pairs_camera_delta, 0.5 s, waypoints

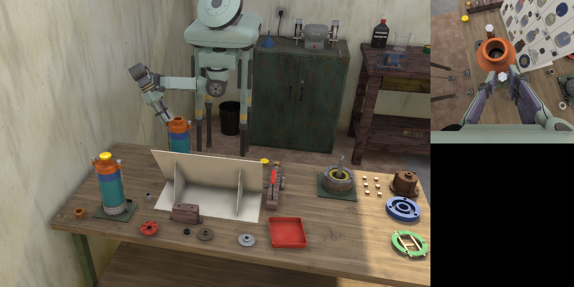R -235 -125 1806, 49 84 23, -46 48 -75, 25. Base. Camera 1142, 0 -85 -53

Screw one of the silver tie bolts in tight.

position x=+7 y=+3 z=-4 rotation rx=+15.2 ry=-15.9 rz=+25.1 | base forward=+0 left=+0 turn_left=+0.0
